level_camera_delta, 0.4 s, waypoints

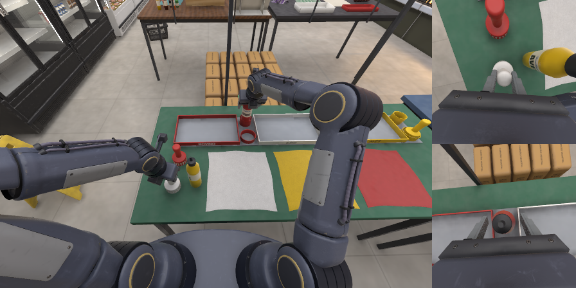R 150 533 641, -1 88 48, 100 0 2, 72. L -167 564 291, 7 97 24, 96 -1 -28, 31. Base. Head 0 52. Camera 648, 0 79 61, 100 0 0

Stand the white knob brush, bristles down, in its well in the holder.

R500447470500500500500 L486457500500498500494 B500500500 E499500
